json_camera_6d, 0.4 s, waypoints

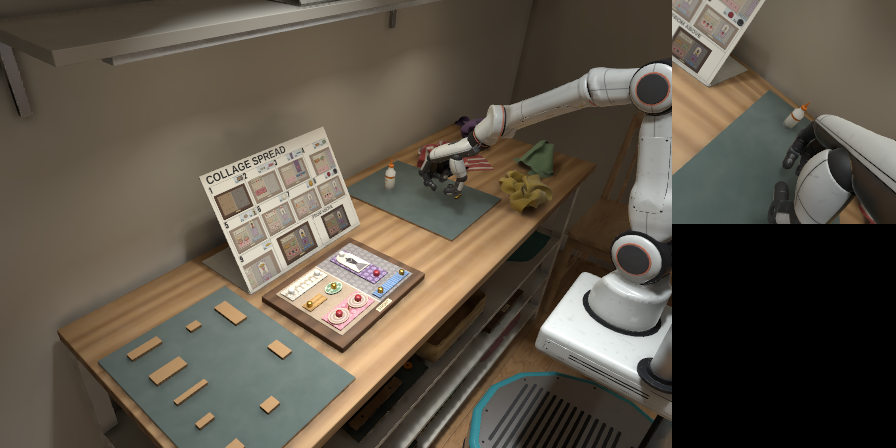R 321 -98 1521, -3 84 53, -77 -36 53, 10, tips 24 44 155, 25 89 157, 9 62 105, -14 57 94, -30 55 85. Base. Camera 790, 3 -84 -54
{"arm": {"position": [0.321, -0.098, 1.521], "rotation": [-0.638, 0.397, -0.660, -0.770, -0.359, 0.527], "gripper": 0.010, "thumb": [0.024, 0.044, 0.155], "index": [0.025, 0.089, 0.157], "middle": [0.009, 0.062, 0.105], "ring": [-0.014, 0.057, 0.094], "little": [-0.030, 0.055, 0.085]}, "base": [0.000, 0.000, 0.000]}

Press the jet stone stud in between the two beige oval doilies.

{"arm": {"position": [0.389, -0.155, 1.628], "rotation": [-0.668, 0.389, -0.634, -0.743, -0.379, 0.551], "gripper": 0.011, "thumb": [0.024, 0.044, 0.155], "index": [0.026, 0.090, 0.157], "middle": [0.009, 0.062, 0.105], "ring": [-0.014, 0.058, 0.093], "little": [-0.030, 0.055, 0.085]}, "base": [0.000, 0.000, 0.000]}
